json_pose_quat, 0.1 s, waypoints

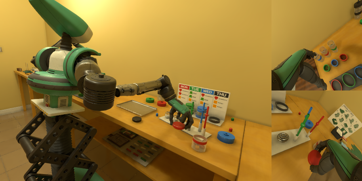R 297 -607 86, -1 1 -100, 28 -96 -1, 52, tips 15 13 124, 23 79 125, 6 80 125, -10 42 56, -22 42 51. L 378 382 340, 0 0 -100, -100 0 0, 96, tips 15 12 123, 21 -106 124, 4 -106 125, -13 -107 122, -28 -104 102. Base. Camera -322 -833 408, 75 62 -25, 64 -76 5
{"right": {"position": [0.297, -0.607, 0.086], "rotation": [0.007, -0.990, -0.143, 0.003], "gripper": 0.052, "thumb": [0.015, 0.013, 0.124], "index": [0.023, 0.079, 0.125], "middle": [0.006, 0.080, 0.125], "ring": [-0.010, 0.042, 0.056], "little": [-0.022, 0.042, 0.051]}, "left": {"position": [0.378, 0.382, 0.340], "rotation": [0.000, 0.707, -0.707, 0.000], "gripper": 0.096, "thumb": [0.015, 0.012, 0.123], "index": [0.021, -0.106, 0.124], "middle": [0.004, -0.106, 0.125], "ring": [-0.013, -0.107, 0.122], "little": [-0.028, -0.104, 0.102]}, "base": [0.000, 0.000, 0.000]}

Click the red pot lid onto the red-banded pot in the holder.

{"right": {"position": [0.298, -0.662, 0.086], "rotation": [0.002, -0.979, -0.204, 0.001], "gripper": 0.037, "thumb": [0.017, 0.047, 0.116], "index": [0.022, 0.061, 0.122], "middle": [0.005, 0.064, 0.121], "ring": [-0.010, 0.043, 0.056], "little": [-0.021, 0.041, 0.051]}, "base": [0.000, 0.000, -0.001]}
